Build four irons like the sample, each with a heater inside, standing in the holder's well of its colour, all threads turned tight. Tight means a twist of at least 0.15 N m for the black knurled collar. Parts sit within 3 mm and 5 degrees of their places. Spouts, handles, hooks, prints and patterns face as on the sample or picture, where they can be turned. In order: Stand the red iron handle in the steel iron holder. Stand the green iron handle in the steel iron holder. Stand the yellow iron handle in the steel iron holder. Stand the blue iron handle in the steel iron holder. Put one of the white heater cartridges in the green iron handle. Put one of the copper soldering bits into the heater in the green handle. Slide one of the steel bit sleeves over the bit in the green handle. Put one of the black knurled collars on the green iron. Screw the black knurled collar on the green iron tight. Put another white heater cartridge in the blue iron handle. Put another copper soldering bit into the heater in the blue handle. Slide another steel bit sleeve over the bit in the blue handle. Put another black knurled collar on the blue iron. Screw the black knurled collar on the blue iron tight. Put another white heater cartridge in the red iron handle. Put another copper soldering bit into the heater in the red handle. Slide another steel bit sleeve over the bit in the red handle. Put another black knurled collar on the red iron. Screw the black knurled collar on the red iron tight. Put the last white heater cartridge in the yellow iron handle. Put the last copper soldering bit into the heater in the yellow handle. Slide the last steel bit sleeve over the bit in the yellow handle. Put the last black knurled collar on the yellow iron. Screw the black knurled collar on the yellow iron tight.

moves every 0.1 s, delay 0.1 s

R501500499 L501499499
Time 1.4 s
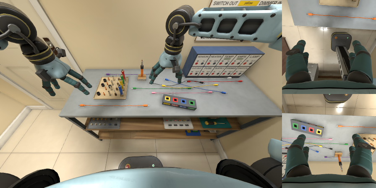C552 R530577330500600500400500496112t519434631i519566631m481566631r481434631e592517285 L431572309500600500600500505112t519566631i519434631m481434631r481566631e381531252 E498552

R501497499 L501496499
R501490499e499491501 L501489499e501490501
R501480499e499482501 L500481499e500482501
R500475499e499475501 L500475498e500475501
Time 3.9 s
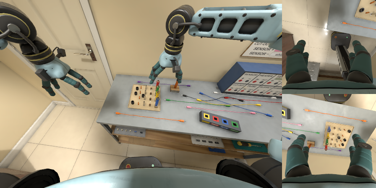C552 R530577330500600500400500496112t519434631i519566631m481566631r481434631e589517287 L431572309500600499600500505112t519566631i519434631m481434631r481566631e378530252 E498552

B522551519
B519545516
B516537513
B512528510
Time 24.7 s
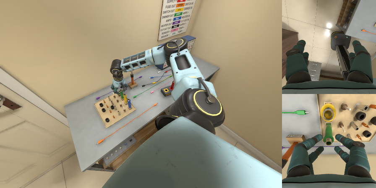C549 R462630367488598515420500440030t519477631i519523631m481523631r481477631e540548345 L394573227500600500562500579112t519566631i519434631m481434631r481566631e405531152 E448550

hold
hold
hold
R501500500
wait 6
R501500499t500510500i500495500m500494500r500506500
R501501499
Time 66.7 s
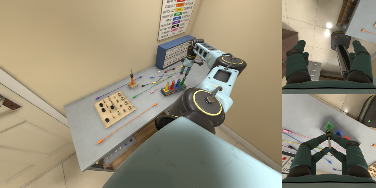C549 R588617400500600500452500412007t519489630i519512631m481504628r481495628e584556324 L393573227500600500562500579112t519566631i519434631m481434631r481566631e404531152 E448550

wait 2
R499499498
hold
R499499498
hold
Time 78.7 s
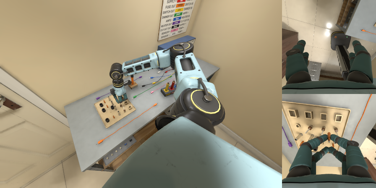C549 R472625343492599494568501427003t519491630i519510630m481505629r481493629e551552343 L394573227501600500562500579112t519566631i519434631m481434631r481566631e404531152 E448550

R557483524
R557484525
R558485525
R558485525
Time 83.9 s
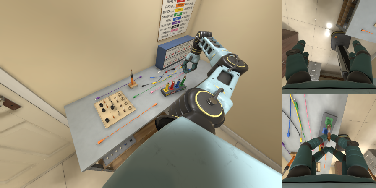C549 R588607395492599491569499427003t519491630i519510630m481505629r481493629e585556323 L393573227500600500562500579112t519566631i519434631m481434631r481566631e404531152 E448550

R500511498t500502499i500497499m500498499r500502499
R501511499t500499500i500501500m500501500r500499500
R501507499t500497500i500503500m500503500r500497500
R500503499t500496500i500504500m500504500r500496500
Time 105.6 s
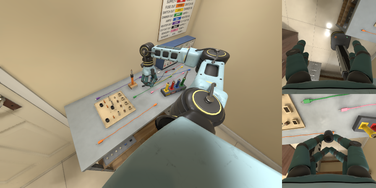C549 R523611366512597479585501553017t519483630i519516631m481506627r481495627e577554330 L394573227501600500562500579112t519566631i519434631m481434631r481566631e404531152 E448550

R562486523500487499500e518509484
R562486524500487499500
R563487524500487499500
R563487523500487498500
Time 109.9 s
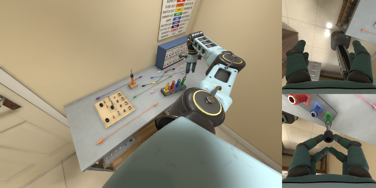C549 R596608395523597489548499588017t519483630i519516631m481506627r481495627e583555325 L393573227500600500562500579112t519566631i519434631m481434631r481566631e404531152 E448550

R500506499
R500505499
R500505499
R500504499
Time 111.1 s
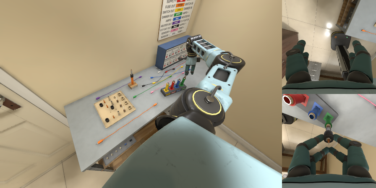C549 R596612396523597489548499588017t519483630i519516631m481506627r481495627e583555325 L393573227500600500562500579112t519566631i519434631m481434631r481566631e404531152 E448550

R500510498
R500512498
R500514498e499504500
R500514499e498505501
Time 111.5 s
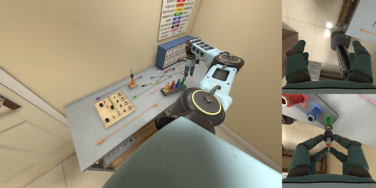C549 R596617395523597489548499587017t519483630i519516631m481506627r481495627e583555325 L393573227500600500562500579112t519566631i519434631m481434631r481566631e404531152 E448550

R500512499
R500509499
R500505499
hold
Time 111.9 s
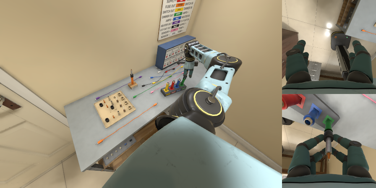C549 R596620396523597489548499587017t519483630i519516631m481506627r481495627e582556326 L393573227500600500562500579112t519566631i519434631m481434631r481566631e404531152 E448550

R500500498
hold
hold
R500500498500512500500t500515494i500475487m500487493r500513493
R499500496500526500500t500516494i500474486m500486492r500514492
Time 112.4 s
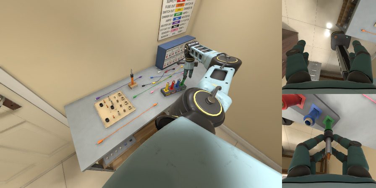C549 R596621396522597489549499587017t519483630i519515631m481506627r481495627e582556326 L393573227500600500562500579112t519566631i519434631m481434631r481566631e404531152 E448550

R496500495500544499500i500473486m500485492r500515492
R494500495500555499500t500517494
R493500496500562499500
R493500497500565500500
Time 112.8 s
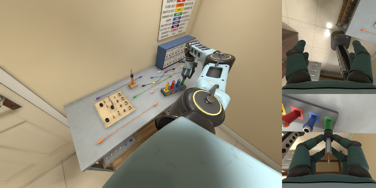C549 R594621394513597478587499548017t518482630i519515631m481506627r481495627e575555332 L393573227500600500562500579112t519566631i519434631m481434631r481566631e404531153 E448550

R492500498500566500500
R492500500500566500500t500516494i500475487m500486493r500514493
R492500502500565500500
R493500504500565500500t500515494i500476488m500487493r500513493
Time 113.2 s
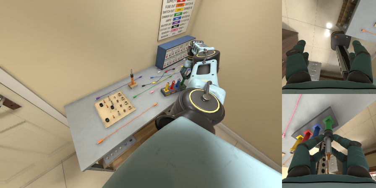C549 R591621394493597475595499469017t518482630i519515631m481506627r481495627e569556336 L393573227500600500562500579112t519566631i519434631m481434631r481566631e404531152 E448550

R494500505500565500500
R496500505500566500500t500514495i500477489m500488494r500511494
R497500506500566500500
R499500507500566500500m500489494e533499472
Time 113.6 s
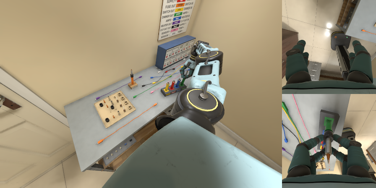C549 R588621396478597488542498409017t518482630i519515631m481506628r481495628e578555330 L393573227501600500562500579112t519566631i519434631m481434631r481566631e404531153 E448550

R500500507500565500500e531500471
R502500507501565500500e529500470
R503500506501565500500i500478490e525497472
R505500506501566501500e520494476
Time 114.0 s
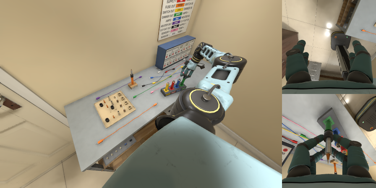C549 R588621400477597507463498407017t518482630i519515631m481506628r481495628e588554320 L393573227501600500562500579112t519566631i519434631m481434631r481566631e404531153 E448550

R507500505501566501500e515492480
R508500504501565500500e510490485
R508500502501565500500e507489489
R508500500501565500500e503488496
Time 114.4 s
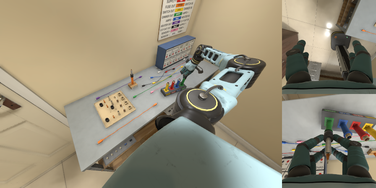C549 R591621402490597522407499464017t518482630i519515631m481506628r481495628e592551315 L393573227500600500562500579112t519566631i519434631m481434631r481566631e404531153 E448550

R509500499501565500500e500491499
R508500497501564500500
R507500497501555500500t501513496m500490495r500510495
R505500496501543499500
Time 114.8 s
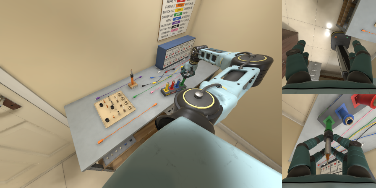C549 R594621402509597523409499542017t518482631i519515631m481506628r481495628e591548315 L393573227500600500562500579112t519566631i519434631m481434631r481566631e404531153 E448550

R503500497500526499500
Ri499480491r500509495
Ri499480491m500491495
Rt500512496i499481492m500492496r500508496
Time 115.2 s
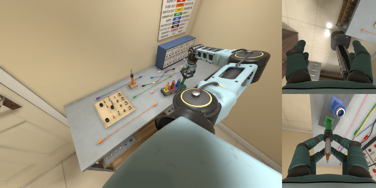C549 R595621401516597519427499568017t519482631i519515631m481506628r481494628e590547317 L393573227500600500562500579112t519566631i519434631m481434631r481566631e404531153 E448550

Ri499481492
Rt500509497i499486494m500494497r500506497
Rt500503499i500495498m500498499r500502499
R501500499499498499500t500499500i500501500m500501500r500499500
Rt500497500i500503500m500503500r500497500
R500500499499496499500t500495500i500504500m500505500r500495500
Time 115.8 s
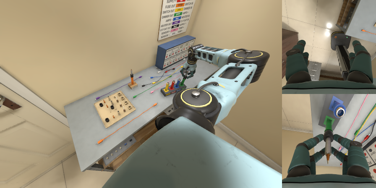C549 R595621401517597519426500567021t519480631i519518631m481508628r481493628e590547317 L393573227500600500562500579112t519566631i519434631m481434631r481566631e404531153 E448550

R499500500500486500500t500494500i500505500m500511502r500489502
R498500501499473501500t500498500m500511502r500488502
R496499501499456501500m500510502r500490502e505505494
R493499501498443501500t500502500m500506502e504509496
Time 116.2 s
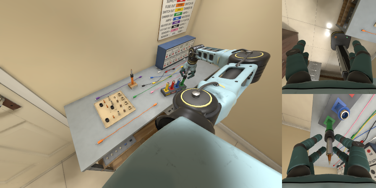C549 R594621401510597521409501542030t519476631i519522631m481518630r481481630e591548316 L393573227500600500562500579112t519566631i519434631m481434631r481566631e404531152 E448550

R492499501498436501500m500504501r500496501e501509500
R491499500497434500500e498511503
R491499497498433499500
R491499495498432499500
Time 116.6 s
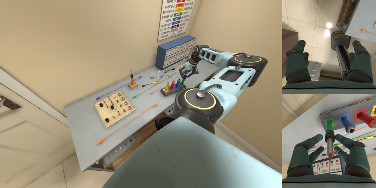C549 R590621402493598519407500463029t519478631i519523631m481522631r481478631e590551316 L393573227500600500562500579112t519566631i519434631m481434631r481566631e404531152 E448550

R493499493498432499500
R494499492498433498500
R495499491499433498500
R497499490499433498500
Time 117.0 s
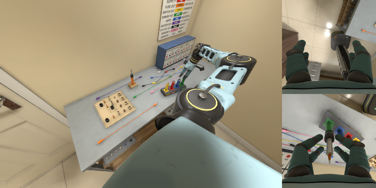C549 R588621399484598506466500406029t519478631i519523631m481522631r481478631e586553321 L393573227500600500562500579112t519566631i519434631m481434631r481566631e404531152 E448550

R499499489500433497500e489504511
R501499489501433497500e493504508
R502499490502433498500e496503504
R505499490501433498500
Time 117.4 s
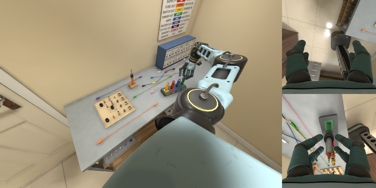C549 R588621395487599493547500412029t519478631i519523631m481522631r481478631e584554324 L393573227500600500562500579112t519566631i519434631m481434631r481566631e404531152 E448550

R506499491502433498500
R507499493502435498500
R507499495502444499500
R507499496502455500500t500505500i500495500m500496500r500504500
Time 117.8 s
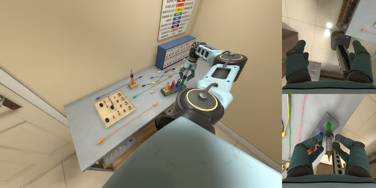C549 R590621393497599489596500473029t519478631i519523631m481522631r481478631e584553324 L393573227500600500562500579112t519566631i519434631m481434631r481566631e404531152 E448550

R504499497501472500500
R502499498501486500500t500505500m500496500r500504500
R501499499500495500500t500504500i500495500m500496500r500504500
R500499499500501500500t500501500i500498500m500499500r500501500
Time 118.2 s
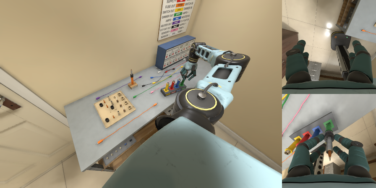C549 R592621393500599490600500499020t519483631i519519631m481518631r481482631e585552323 L393573227500600500562500579112t519566631i519434631m481434631r481566631e404531152 E448550

R498500499500513500500t500511496i500482493m500485494r500515494
R496500499500527500500t500520490i500468483m500471485r500529485e499503500
R494499500500544500500t500524487i500464478m500468481r500532481e499503500
R492499502500557500500t500521489i500468481m500481488r500519488e500502499
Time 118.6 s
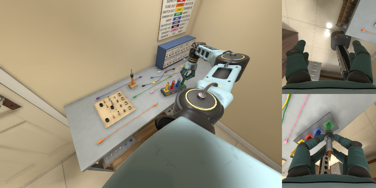C549 R590621393497599490595500470016t519485630i519517631m481505626r481495626e585553323 L393573227500600500562500579112t519566631i519434631m481434631r481566631e404531152 E448550

R492499504500565500500t500521491i500468483m500482490r500518490e500502499
R493499506501568500500t500519492i500469484m500484491r500516491
R495499507501568500500i500470485r500515492
R497499508500568500500t500518492i500471486m500485492
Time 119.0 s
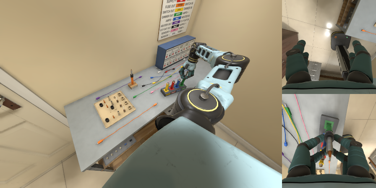C549 R587622396491600496542500409016t519484630i519517631m481505626r481495626e585553323 L393573227500600500562500579112t519566631i519434631m481434631r481566631e404531152 E448550

R499499509500568500500t500518493i500473487m500486493r500513493
R502499509500568500500t500517493m500487493e501499498
R503499508500567500500i500474488m500488494r500512494e501500497
R505499507500567500500t500516494i500475489m500489495r500511495e502499497
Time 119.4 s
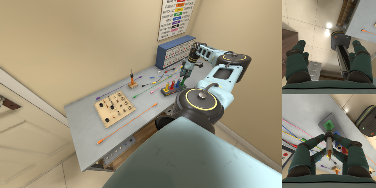C549 R588621399491600504460500408017t519484630i519517631m481505627r481494627e586552322 L393573227500600500562500579112t519566631i519434631m481434631r481566631e404531152 E448550

R507499506500568499500t500515494i500476489m500490495r500510495e502498498
R509499504500568499500e502498498
R510499503501568500500t500514494i500478490m500491495r500509495e501498499
R510499501501568500500t500513495i500478491m500492496r500508496e501498499
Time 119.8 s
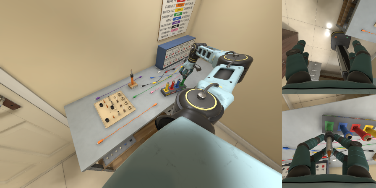C549 R591622402497600509405500470017t519484630i519517631m481506627r481494627e586552322 L393573227500600500562500579112t519566631i519434631m481434631r481566631e404531152 E448550

R510499499500568500500i500479491e499499500
R510499496500566500500m500493496
R508499495500557499500r500507496
R506499495500545499500
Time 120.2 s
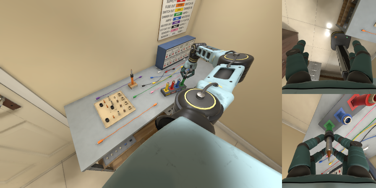C549 R594622401505600508413500548017t519484630i519517631m481506627r481494627e586551322 L393573227500600500562500579112t519566631i519434631m481434631r481566631e404531152 E448550

R503499496500527500500r500507497
hold
hold
hold
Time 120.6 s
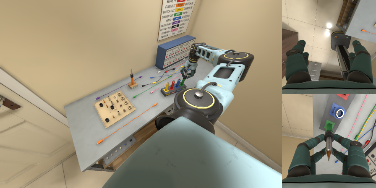C549 R595622401507600507426500568017t519484630i519517631m481506627r481494627e586551322 L393573227500600500562500579112t519566631i519434631m481434631r481566631e404531152 E448550

Rt500510497i500484494m500494497r500506497
R500499499500498500500t500503499i500494498m500498499r500502499
Rt500499500i500501500m500501500r500499500
R500499499500497500500t500497500i500503500m500503500r500497500
R499499500500487500500t500495500i500505500m500505500r500495500
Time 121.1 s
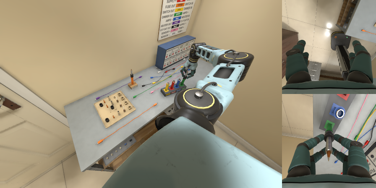C549 R595622401506600507425500566021t519482631i519519631m481508627r481492627e586551322 L393573227500600500562500579112t519566631i519434631m481434631r481566631e404531152 E448550

R497499501500473500500t500494500i500505500m500510502r500490502
R494499502500456500500t500497500i500503500m500511503r500489503
R492499502501443500500i500501500m500510503r500490503e502502499
R491498500501436500500i500499500m500507502e502504498
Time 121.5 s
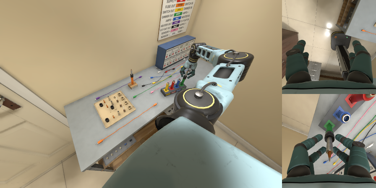C549 R593622402503600509403500524030t519477631i519523631m481518630r481482630e586551322 L393573227500600500562500579112t519566631i519434631m481434631r481566631e404531152 E448550

R490499498500434500500r500496501e502504499
R490499496500433500500e500503501
R491499495500433500500e498502503
R492499493500433500500e498502502
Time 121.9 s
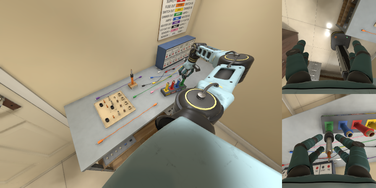C549 R589622401495600508417500444029t519477631i519522631m481522631r481478631e586552322 L393573227500600500562500579112t519566631i519434631m481434631r481566631e404531152 E448550

R494499491500433500500e498502502
R495499490500433501500e497502502
R497499489500433501500e497502503
R500499489500433500500e497502503
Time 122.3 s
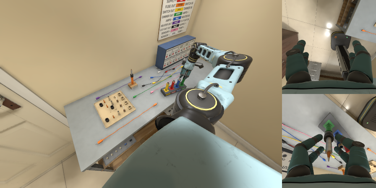C549 R587621398490600501486500401029t519477631i519522631m481522631r481478631e586552322 L393573227500600500562500579112t519566631i519434631m481434631r481566631e404531152 E448550

R502498489500433500500e497502501
R503498489500433500500e498503503
R505499490500433500500
R507499492500433500500
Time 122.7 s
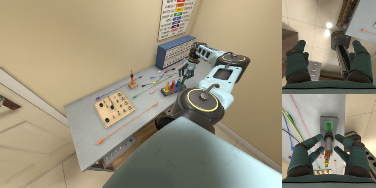C549 R588622394493600493565500424029t519477631i519522631m481522631r481478631e585554323 L393573227500600500562500579112t519566631i519434631m481434631r481566631e404531152 E448550

R508499493500435501500
R508499495500444501500
R506499497500455500500t500504500i500495500m500496500r500504500
R504499498500472500500
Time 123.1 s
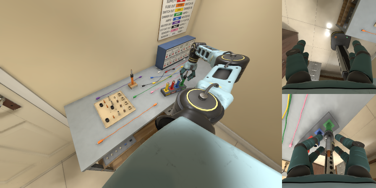C549 R591622393499599490599500486027t519478631i519521631m481521631r481479631e585553323 L393573227500600500562500579112t519566631i519434631m481434631r481566631e404531152 E448550

R502499499500486500500t500504500i500495500r500504500
R501499499500495500500t500504500i500496500m500496500r500504500
R500499499500501500500t500505498i500492497m500493498r500507498
R498499499500513500500t500515494i500476489m500478490r500522490
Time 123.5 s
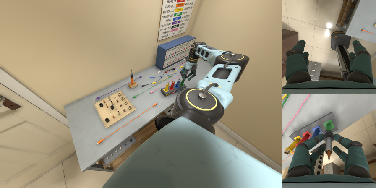C549 R591622393500599490600500498020t519482631i519518631m481516630r481484630e585553324 L393573227500600500562500579112t519566631i519434631m481434631r481566631e404531152 E448550

R496499499500527500500t500524487i500463477m500467479r500533479
R494499500501544500500t500525487i500462476m500471480r500529480e500502499
R493499502501557500500m500477485r500524485e502503498
R492498504500565500500t500524489i500463477r500523486e501503499
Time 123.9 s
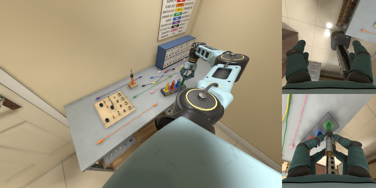C549 R589622393495599491588500452016t519484630i519516630m481505626r481495626e585553323 L393573227500600500562500579112t519566631i519434631m481434631r481566631e404531152 E448550

R493498505500567500500
R495498507500568500500t500523489i500464478m500478486r500522485
R497499508500568499500t500522490i500465479m500479487r500521486
R499499509500568500500t500521490i500466480m500480488r500520487
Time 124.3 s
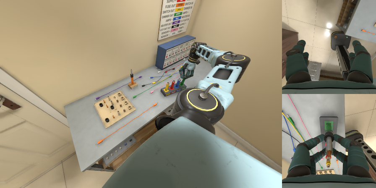C549 R587621396490600497522499403016t519484630i519516631m481505626r481495626e585553323 L393573227500600500562500579112t519566631i519434631m481434631r481566631e404531152 E448550

R501499509500568500500i500467481r500519488e502499498
R503499508501568500500t500520491i500467482m500481489r500518489e504500497
R505499507501568499500i500468482e504500497
R507499506500568500500m500482489e502499498
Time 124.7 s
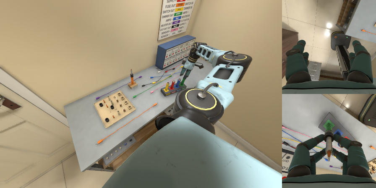C549 R588621400492600506441500419016t519484630i519516631m481506626r481495626e586552322 L393573227500600500562500579112t519566631i519434631m481434631r481566631e404531152 E448550

R508499504500567500500t500519492i500468483m500482490r500517490e501498499
R509499503500567500500e501498499
R510499500500568499500e501499499
R511499499500568499500i500470484m500483490r500516490
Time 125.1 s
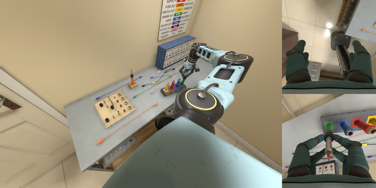C549 R591622402499600509400500490016t519484630i519516631m481505627r481495627e586552322 L393573227500600500562500579112t519566631i519434631m481434631r481566631e404531152 E448550

R510499497501566500500t500518492m500484490
R508499496501557500500i500471485m500485491r500515491
R506499495500545500500t500518493
R504499496500527500500
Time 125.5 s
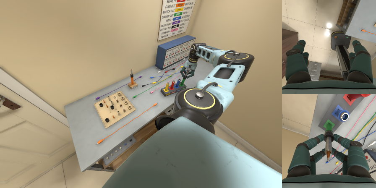C549 R595622401506600508420500559016t519484630i519516631m481505627r481495627e586551322 L393573227500600500562500579112t519566631i519434631m481434631r481566631e404531152 E448550

R502499497500513500500
hold
Rt500517493i500472486m500486492r500514492
Ri500473487m500487493r500513493
